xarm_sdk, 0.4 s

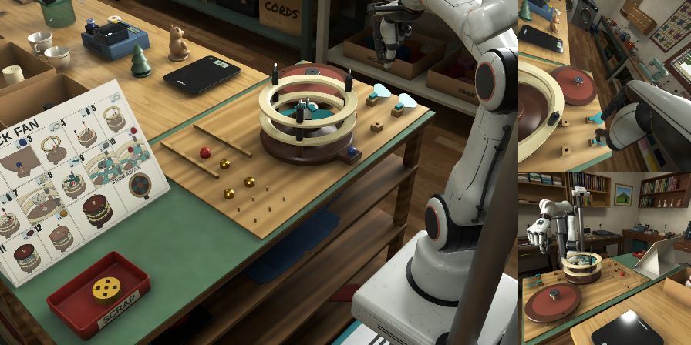R 473 -303 207, 2 -5 -100, 81 -59 4, 10, tips 21 44 177, 22 89 178, 9 62 105, -14 57 94, -30 56 85. Base. Camera -240 860 883, 56 -54 -62, -71 -70 -3
arm.set_servo_cartesian([472.7, -303.5, 206.8, 177.5, 1.5, 53.7])
arm.set_gripper_position(62)
arm.move_thumb(20.8, 44.2, 176.5)
arm.move_index(22.2, 89.1, 177.6)
arm.move_middle(9.0, 61.7, 105.2)
arm.move_ring(-14.1, 57.0, 93.8)
arm.move_little(-30.0, 55.7, 84.9)
base.move(0.0, 0.0, 0.0)

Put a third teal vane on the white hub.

arm.set_servo_cartesian([460.4, -348.2, 160.0, 176.5, 0.8, 72.4])
arm.set_gripper_position(64)
arm.move_thumb(20.1, 43.9, 176.5)
arm.move_index(22.0, 89.0, 177.6)
arm.move_middle(9.0, 61.8, 105.0)
arm.move_ring(-14.1, 57.0, 93.7)
arm.move_little(-30.5, 55.6, 84.4)
base.move(0.0, -0.1, 0.0)
